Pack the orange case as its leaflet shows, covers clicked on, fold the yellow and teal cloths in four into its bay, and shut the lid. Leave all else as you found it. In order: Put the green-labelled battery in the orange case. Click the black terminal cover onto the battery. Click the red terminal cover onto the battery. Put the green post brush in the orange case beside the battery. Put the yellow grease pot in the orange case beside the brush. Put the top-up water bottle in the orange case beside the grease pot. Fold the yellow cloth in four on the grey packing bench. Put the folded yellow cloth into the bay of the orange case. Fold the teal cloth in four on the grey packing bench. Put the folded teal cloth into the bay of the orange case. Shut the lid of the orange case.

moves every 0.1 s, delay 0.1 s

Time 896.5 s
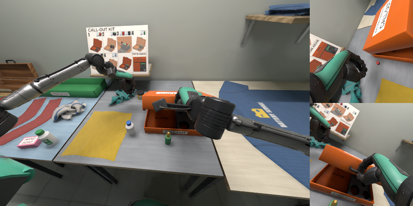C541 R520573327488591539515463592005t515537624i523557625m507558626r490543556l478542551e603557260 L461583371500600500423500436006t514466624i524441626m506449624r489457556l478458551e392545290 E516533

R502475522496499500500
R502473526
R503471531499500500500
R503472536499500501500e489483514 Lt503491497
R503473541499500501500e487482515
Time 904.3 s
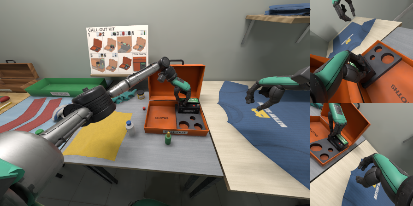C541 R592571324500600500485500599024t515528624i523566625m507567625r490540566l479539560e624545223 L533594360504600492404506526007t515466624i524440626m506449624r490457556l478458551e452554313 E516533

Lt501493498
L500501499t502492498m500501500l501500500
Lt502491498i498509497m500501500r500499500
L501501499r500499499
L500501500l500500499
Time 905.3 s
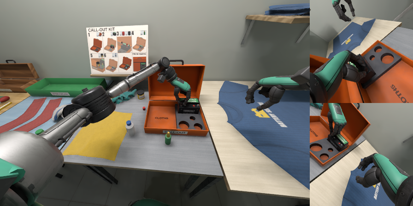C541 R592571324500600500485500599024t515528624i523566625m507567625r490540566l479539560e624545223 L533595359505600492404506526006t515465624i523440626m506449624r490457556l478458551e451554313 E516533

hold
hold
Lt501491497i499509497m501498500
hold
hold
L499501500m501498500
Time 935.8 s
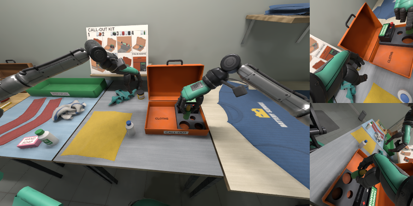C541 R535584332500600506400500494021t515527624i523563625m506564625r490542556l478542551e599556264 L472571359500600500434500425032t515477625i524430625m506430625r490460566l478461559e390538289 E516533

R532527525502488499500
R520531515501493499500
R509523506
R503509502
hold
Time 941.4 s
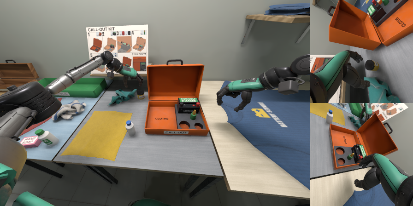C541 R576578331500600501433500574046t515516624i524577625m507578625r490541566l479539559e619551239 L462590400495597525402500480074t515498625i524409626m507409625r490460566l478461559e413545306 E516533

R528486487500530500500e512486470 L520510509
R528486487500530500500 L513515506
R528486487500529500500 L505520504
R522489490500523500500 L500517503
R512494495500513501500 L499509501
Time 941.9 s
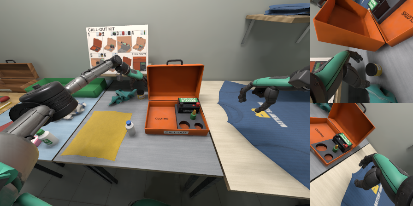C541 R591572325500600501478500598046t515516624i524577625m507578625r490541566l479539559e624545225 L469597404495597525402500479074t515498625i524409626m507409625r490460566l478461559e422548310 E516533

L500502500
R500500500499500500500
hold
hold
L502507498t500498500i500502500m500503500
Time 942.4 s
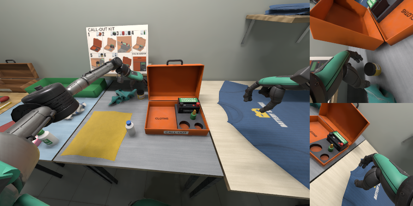C541 R592571324500600500485500599046t515516624i524577625m507578625r490541566l479539559e624544223 L469598404495597526402500479074t515498625i524409626m507409625r490460566l478461559e423549310 E516533

L504516496t500496500i500503500m500504500
L504522497i500503500
L501520500
L500512501t500493500i499504500m500504500r500500498l501500499
L500505500t500499500i499500500m500501500r500500501l501500501
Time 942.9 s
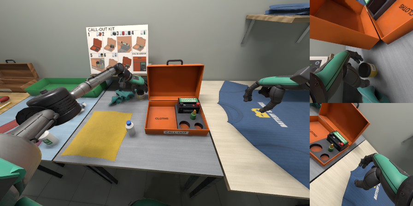C541 R592571324500600500485500599046t515516624i524577625m507578625r490541566l479539559e624544223 L470606403495597526402500479067t515494625i524412626m507413625r490460566l478461559e424552310 E516533

L500500500i500499500m500499500r500500501
Li500499500r500500501
hold
Lt500496500i500504500m500505500
Li500504500
Li500504500m500505500
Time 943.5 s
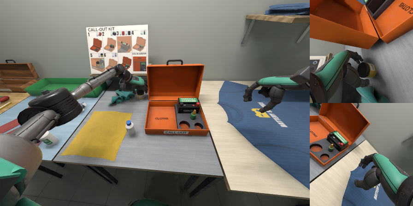C541 R592571324500600500485500599046t515516624i524577625m507578625r490541566l479539559e624544223 L470607403495597526402500479062t515491625i523415626m507415625r490460566l479461560e424552310 E516533

Lt500496500i500504500m500505500
Li500505500m500505500
Lt500496500i500505500m500505500
Lt500497500i500505500m500505500
Lt500496500i500505500m500505500
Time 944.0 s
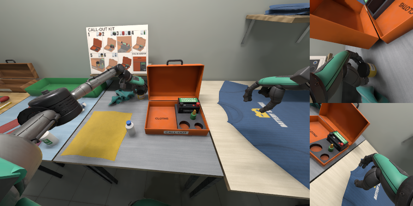C541 R592571324500600500485500599046t515516624i524577625m507578625r490541566l479539559e624544223 L470607403495596526402500479049t515486625i523421626m506423625r490460566l479461560e424552310 E516533

Lt500501500i500501500m500505500
Lt500495499i500502499m500502499l500500499
Lt501486498i500505499m500505498r500500497l500500498
Lt502478496i499510498m500508497l500500497
Lt502478496m499509497r500500497
Lt501478496i499512498m499511497r500500497l501500497
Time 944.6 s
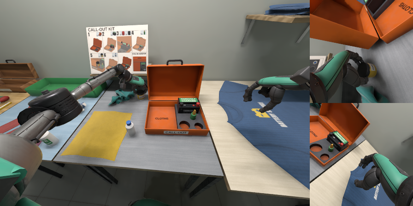C541 R592571324500600500485500599046t515516624i524577625m507578625r490541566l479539559e624544223 L470607403495596526402500479045t515484624i524424625m507425625r490460564l479461558e424552310 E516533

Lt501478496r500500497
Li499513498r500500497l501499498
Li499512498r500500497l500500498
L499496499
L495478497r500499497l500500498e489488499
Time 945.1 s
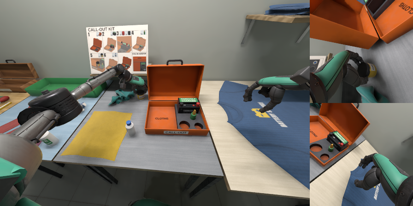C541 R592571324500600500485500599046t515516624i524577625m507578625r490541566l479539559e624544223 L470607403495597526402500479044t515484624i524424625m506426625r490460561l479460555e424552310 E516533

L489458494
L478448492
L470452489r500499498l500499499
L468456488
L474460486
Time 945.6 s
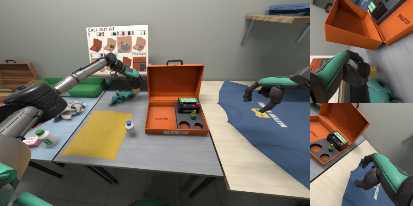C541 R592571324500600500485500599046t515516624i524577625m507578625r490541566l479539559e624544223 L462590401494596526402500479044t515484624i524424625m506427625r490459557l479460552e414545307 E516533

L490470478r499498499l500499499
L508480470e476492485
L525491462500501500500e477495484
L535496458
L540500456500500500500
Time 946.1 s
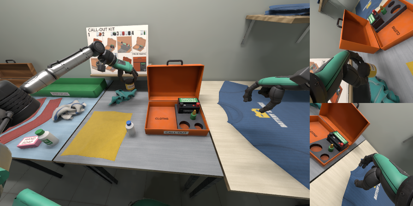C541 R592571324500600500485500599046t515516624i524577625m507578625r490541566l479539559e625544223 L460576388495596526402500479044t515484624i524424625m506427625r490457556l478458551e402541300 E516533

L540500456
L540500456501500500500
L540500456
L541501458
L542503460500500499500e505498505
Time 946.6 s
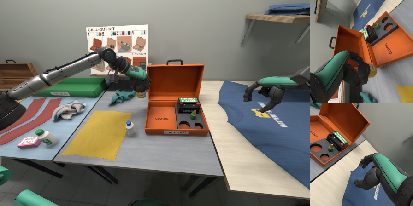C541 R592571324500600500485500599046t515516624i524577625m507578625r490541566l479539559e624544223 L478576368494596528402500479044t515484624i524424625m506427625r490457556l478458551e397541296 E516533

L544507464
L546510468501500499500
L549514471
L550516472502500499500
L550517473
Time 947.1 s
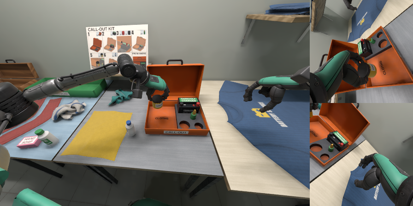C541 R592571324500600500485500599046t515516624i524577625m507578625r490541566l479539559e624544223 L503581349495596529402501479044t515484624i524424625m506427625r490457556l478458551e403542301 E516533

L550517473e536508519
L550516474502500499500e538509517
L547516475e540509515
L535521480
L522524487
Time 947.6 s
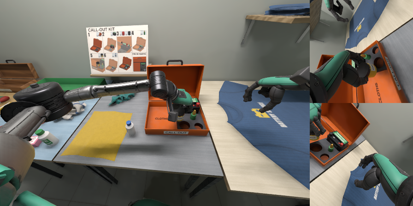C541 R592571324500600500485500599046t515516624i524577625m507578625r490541566l479539559e624544223 L528590336496595532402502479044t515484624i524424625m506427625r490457556l478458551e422547310 E516533

L509518494
hold
hold
hold
L500499500
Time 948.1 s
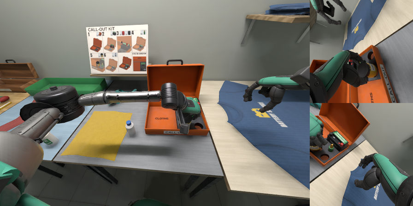C541 R592571324500600500485500599046t515516624i524577625m507578625r490541566l479539559e624544223 L534596332496595532402503479044t515484624i524424625m506427625r490457556l478458551e427551311 E516533

L501502501501500500500
L502506502502500501500
L502509502502500502500
L502508501
L501507500499500500500
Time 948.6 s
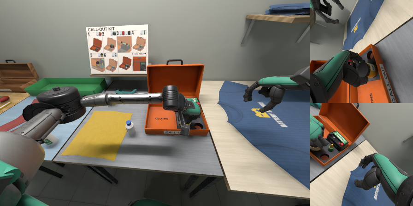C541 R592571324500600500485500599046t515516624i524577625m507578625r490541566l479539559e624544223 L534599333494594534402501479044t515484624i524424625m506427625r490457556l478458551e428552311 E516533

L500506500498500500500i498512498m501509498
L499506501497500500500
L500507502496500500500
L500509503496500500500
L500512502497500500500
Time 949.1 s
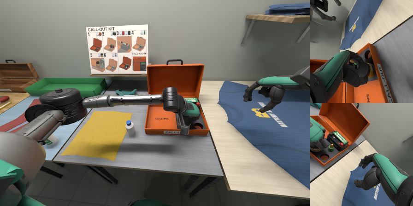C541 R592571324500600500485500599046t515516624i524577625m507578625r490541566l479539559e624544223 L534603334494595529402500479044t515484624i524424625m507426625r490457556l478458551e429553311 E516533

L500510500
L500506500
hold
hold
hold
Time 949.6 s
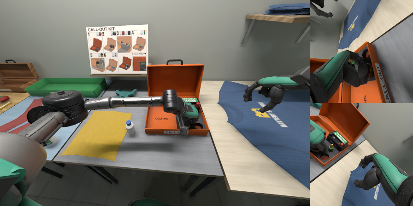C541 R592571324500600500485500599046t515516624i524577625m507578625r490541566l479539559e624544223 L534606334494596527402500479044t515484624i524424625m507426625r490457556l478458551e429555311 E516533

Rt500494500i500506500m500506500 Lt501489499i499506499m500505499
R499500500t500492500i500508500m500508500 L500499500t501500500i500501500m500501500
Lt500501500i500499500m500499500
R494500499500499499500 L500496499t500501500i500498500m500498500
R476502499502493498500 L499484498t500501500i500497500m500497500
R455504498504487496500 L496472498t500502500i500497500m500497500
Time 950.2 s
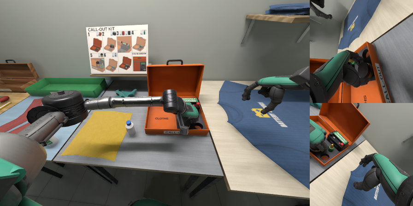C541 R592571324500600500484500599061t515509624i524585625m507585625r490541566l479539559e624544223 L534606334494596527402500479048t515487624i524423625m507425625r490457556l478458551e429555311 E516533

R442506498505483495500 L486472504499497500500t500507500i500492500m500490500r500502504l500501503e487484500
R439505498506483495500 L475479509497494499500t500509500i500490500m500488500r500501504
R439505498506483496500 L467485515497492498500r500502507l501502506
R439506497505483496500e491507525 L464487516497492498500r500500504l500501503
R439506497505483495500e488505530 L463488517497492499500t500501500r500500504l500500503
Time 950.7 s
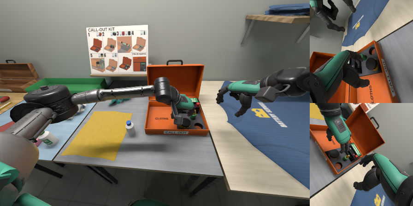C541 R565574323507599510459494591062t515508624i524585625m507585625r490541566l479539559e622548231 L526595337494597525404501473068t515495625i524412625m507412626r490459560l478460554e421549310 E516533

R440505498506483495500 L464487517496492499500i500499500r500500502l500500502
R440506498506482495500 L464488517496491498500r500500502
R440506498505482496500 L464487517497491498500r500500502
R440506497505483496500 L464488516497492498500l501500501
R440506497506483495500 L464488517497492499500r500501501
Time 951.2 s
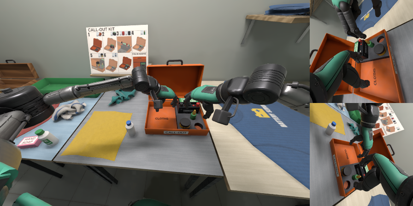C541 R538576323511597520435491576062t515508624i524585625m507585625r490541566l479539559e614552248 L509589344494598518408502460070t515496624i524411625m507411625r490459564l478460558e407546303 E516533

R440506497506483495500 L463488517496492499500r500501501
R440506498506483496500e468502533 L463487517497492498500l500501501
R441506498505483496500 L464488516497492498500
R441505497506483495500 L464488516497491498500
R440506497506482495500 L464488517496491499500e486491487
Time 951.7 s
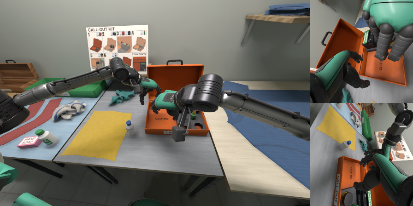C541 R505580322511594534414492550062t515508624i524585625m507585625r490541566l479539559e598554265 L489583353496599512416503446070t515496624i524411625m507411625r490460566l478461560e397543295 E516533

R440506498506482496500 L463487517497492499500
R441505498505483496500 L464487517497492498500
R442506497505483496500 L464488516497492498500
R443507498506483496500 L464488517497491498500
R448510499505484496500 L463488517497491499500
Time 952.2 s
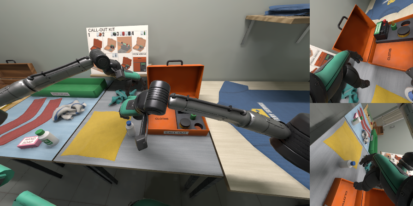C541 R475583321507589545402497521062t515508624i524585625m507585625r490541566l479539559e576554278 L471577361498600506425502434070t515496624i524411625m507411625r490460566l478461560e390540289 E516533

R466518503503490498500 L464487517497492499500
R486524506 L466488515497493498500
R499519505 L479492510498495499500
L492496504
R501500500501500500500 L500499500
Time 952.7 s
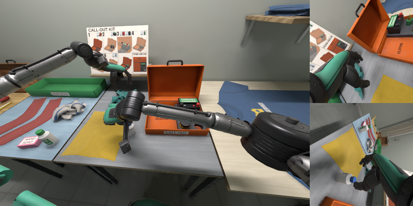C541 R460591323503587549400500506062t515508624i524585625m507585625r490541566l479539559e564556280 L454571369500600500434501425070t515496624i524411625m507411625r490460566l478461560e388538286 E516533

hold
hold
R510502500t500502500m500499500e511498499
R518506501500499500500t501506500i500497500m500498500r500500499
R517512503t500503500i500498500r500499500
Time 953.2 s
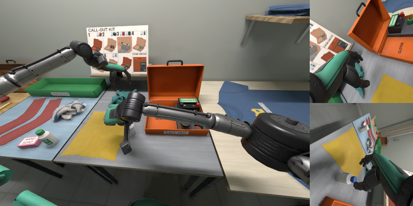C541 R461592323503586550400500506062t515508624i524585625m507585625r490541566l479539559e565556280 L454571369500600500434500425070t515496624i524411625m507411625r490460566l478461560e388538286 E516533

R508517504t500503500
R502521505t500506500i500497500m500496500r500500499l500500499
R500522506t500501500i500499500m500499500r500501500l500500501
R500522506t500505500i500497500m500497500r500501499l500500499
R501520506t500497500i500499500m499500500r500500501l500500501
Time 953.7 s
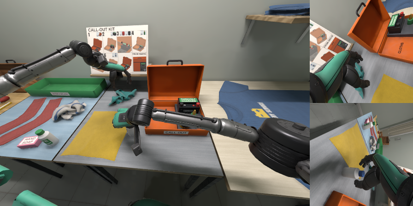C541 R465600325503587550400500505051t515515624i524582625m507582625r490540566l479539559e569559278 L454571369500600500434500425070t515496624i524411625m507411625r490460566l478461560e388538286 E516533

R500513503
R500505501i500501500
hold
Rm501500500
hold
Rt500505500i500495500m500495500
Rm500495500
